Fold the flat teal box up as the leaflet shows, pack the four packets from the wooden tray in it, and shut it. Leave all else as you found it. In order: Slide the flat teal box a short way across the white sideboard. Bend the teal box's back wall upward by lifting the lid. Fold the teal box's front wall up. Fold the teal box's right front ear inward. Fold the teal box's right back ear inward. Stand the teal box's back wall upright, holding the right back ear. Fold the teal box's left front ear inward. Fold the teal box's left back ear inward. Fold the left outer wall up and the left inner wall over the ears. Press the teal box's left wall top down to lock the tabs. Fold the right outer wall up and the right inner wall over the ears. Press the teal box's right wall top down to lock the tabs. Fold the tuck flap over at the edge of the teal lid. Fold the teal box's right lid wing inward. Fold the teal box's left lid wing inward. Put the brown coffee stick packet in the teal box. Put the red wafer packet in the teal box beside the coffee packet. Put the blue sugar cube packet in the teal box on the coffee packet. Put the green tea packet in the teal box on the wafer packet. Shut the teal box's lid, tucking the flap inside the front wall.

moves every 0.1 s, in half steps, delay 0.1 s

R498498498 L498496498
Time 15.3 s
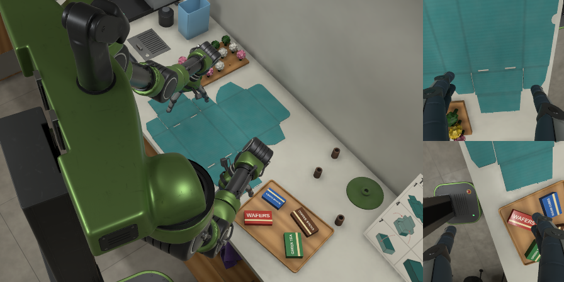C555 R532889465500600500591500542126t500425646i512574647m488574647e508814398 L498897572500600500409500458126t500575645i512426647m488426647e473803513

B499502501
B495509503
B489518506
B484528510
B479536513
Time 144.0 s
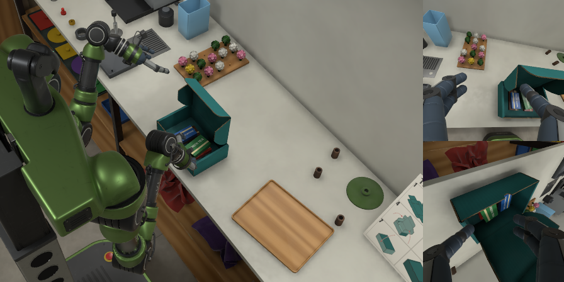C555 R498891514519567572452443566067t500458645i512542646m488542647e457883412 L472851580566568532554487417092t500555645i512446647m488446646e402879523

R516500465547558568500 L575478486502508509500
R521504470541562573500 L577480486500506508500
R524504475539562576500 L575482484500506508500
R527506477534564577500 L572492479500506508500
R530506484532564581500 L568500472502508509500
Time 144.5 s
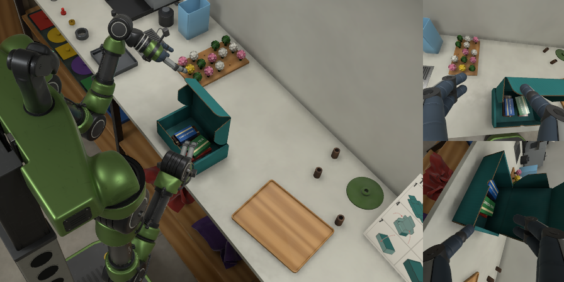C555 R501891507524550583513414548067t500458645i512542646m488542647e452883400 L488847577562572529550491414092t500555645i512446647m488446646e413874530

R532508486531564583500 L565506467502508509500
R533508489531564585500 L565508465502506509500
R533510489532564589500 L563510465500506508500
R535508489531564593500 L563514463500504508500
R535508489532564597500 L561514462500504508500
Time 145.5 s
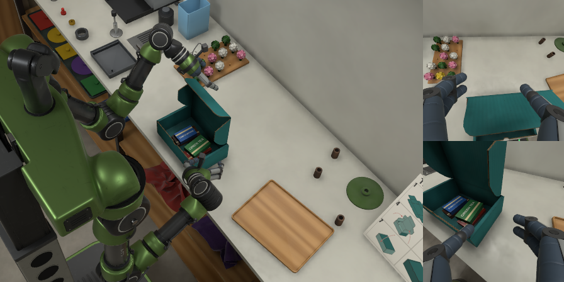C555 R516895502533555576592499461067t500458645i512542646m488542647e448883400 L515852564555579526544499410092t500555645i512446647m488446646e429869527

R544518514521536562500 L562528452508506510500
R550524525515524542500 L567534445511508515500
R538520523 L553528456
R522510513 L530514474
R505502503500502502500
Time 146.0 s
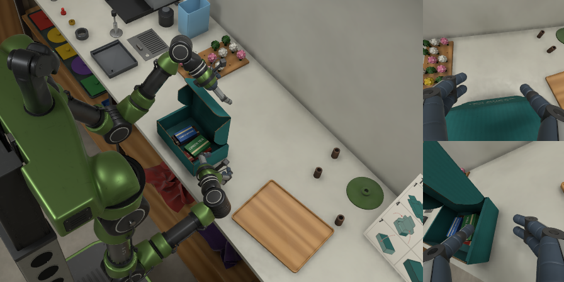C555 R525899506528557577572540444067t500458645i512542646m488542647e452883403 L528858555550582528540507409092t500555645i512446647m488446646e436867522

hold
L496498499500502500500
hold
hold
hold
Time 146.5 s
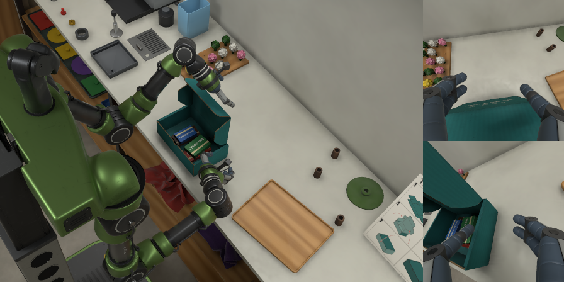C555 R526899506528558577571541443067t500458645i512542646m488542647e452883404 L529859554550582528539508408092t500555645i512446647m488446646e437867521

R500508510 L494520499
R500518520 L492540498
R499528522 L490558500
R498532518 L492558500
R498536508 L494544499
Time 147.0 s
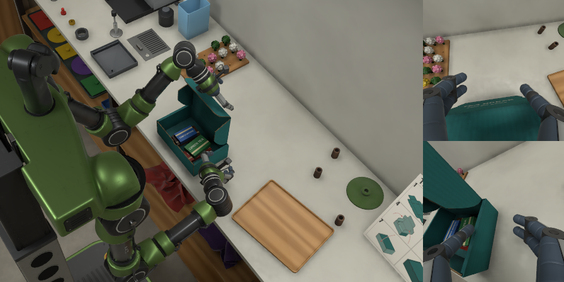C555 R526902509528558577571541443067t500458645i512542646m488542647e454884405 L528864553550582528539508408092t500555645i512446647m488446646e434869520

R499534504
R498526500t500499501
Rt500501501 L498500500
Rt500503501
Rt500505501
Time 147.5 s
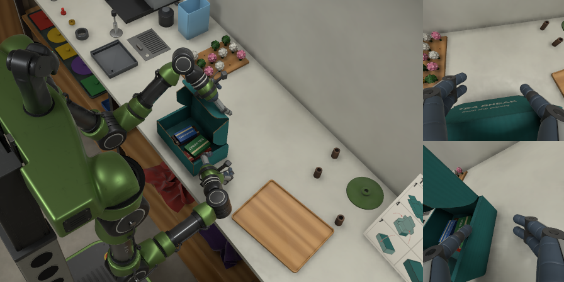C555 R526906510528556578571542444071t500453645i512542646m488542647e454883405 L528870553550582528539508408092t500555645i512446647m488446646e431871518

Rt500506501
Rt500507501
R496518501495500497500t500508501
hold
R496518501t500509501 L500498502
hold
Rt500510500
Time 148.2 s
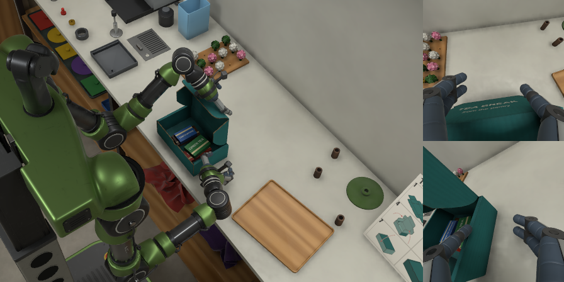C555 R526906510528556578571543444071t500454646i512542646m488542647e454884405 L528870553550582528539508408092t500555645i512446647m488446646e431871518

L500500502
Rt500510500
Rt500510500
Rt500510500
Rt500511500 L487498493500502498500
L466494478500508498500
L445494461503516497500
L431498452503522495500
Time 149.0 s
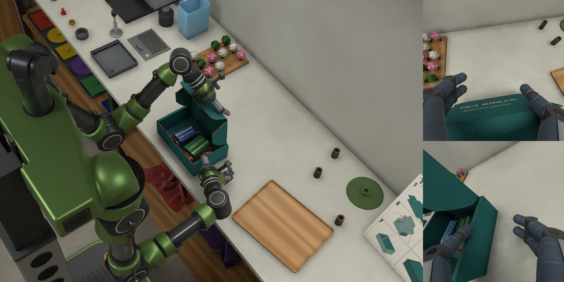C555 R526906510528555579571544444069t500456645i512542646m488542647e454884405 L525869552551582527537508407092t500555645i512446647m488446646e430872518

Rt500511500 L426506447504526491500
Rt500512500 L424516446506526491500
L426528447508528490500
L430536448511530488500
L433540449511528488500
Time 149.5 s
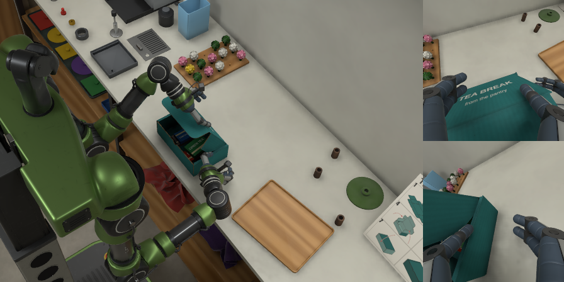C555 R526906510527556579571543445069t500456645i512542646m488542647e454884405 L510871541561576521521510403089t500553646i512446647m488446646e416878511

L433546449511526486500t500503500
Rt500513501 L439538452511524486500
L442534457513524488500t500503500
L449530460517526489500
Rt500514500 L457526462523528491500
